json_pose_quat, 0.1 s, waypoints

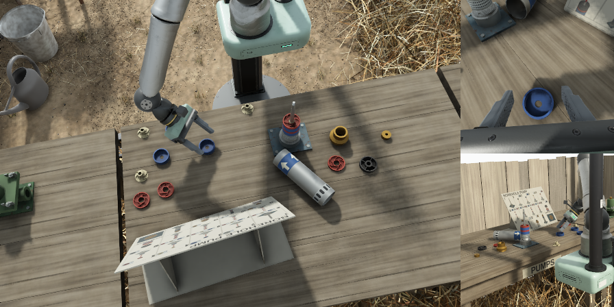R 494 -234 50, 37 60 -71, 85 -53 0, 70. Base. Camera 1102 -170 1124, -45 1 -89, 17 98 -8
{"arm": {"position": [0.494, -0.234, 0.050], "rotation": [0.187, -0.808, -0.448, -0.335], "gripper": 0.070}, "base": [0.000, 0.000, 0.000]}

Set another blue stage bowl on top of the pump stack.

{"arm": {"position": [0.494, -0.234, 0.026]}}
